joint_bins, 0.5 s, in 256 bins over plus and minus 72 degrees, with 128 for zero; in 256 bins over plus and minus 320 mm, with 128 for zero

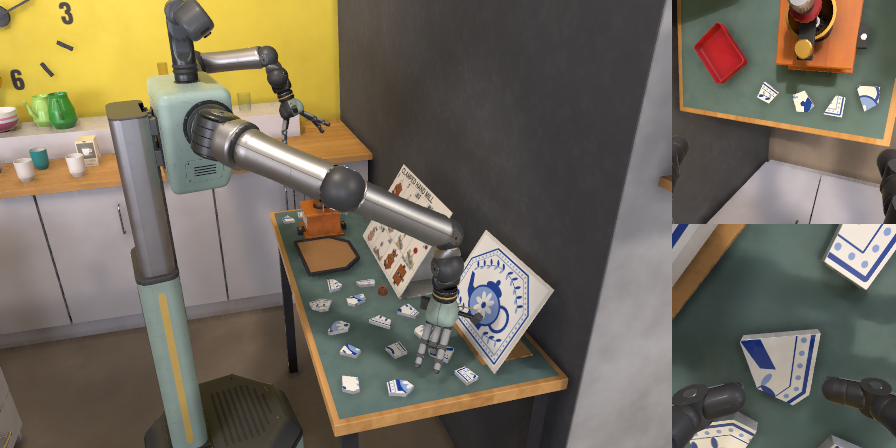R joints 72 58 -106 55 -60 9 -127, 504 -578 24, -2 -1 -100, -78 -62 2, 46, tips 0 -33 129, 23 101 131, 0 31 131, -23 101 131. L joints 121 78 -112 119 -74 8 121, 493 356 325, 28 -21 -94, -93 16 -32, 126, tips 0 76 145, 23 -103 129, 0 -74 147, -23 -103 129. Torso joints 831. Base. Camera -146 -1482 903, 34 83 -44, 92 -40 -3

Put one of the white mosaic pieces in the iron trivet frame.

125 126 127 125 130 128 128 94 128 128 128 128 128 128 128 128 128 128 128 128 128 128 128 128 128 128 128 255 128 128 128 128 128 128 128 128 128 128 128 128 128 128 128 128
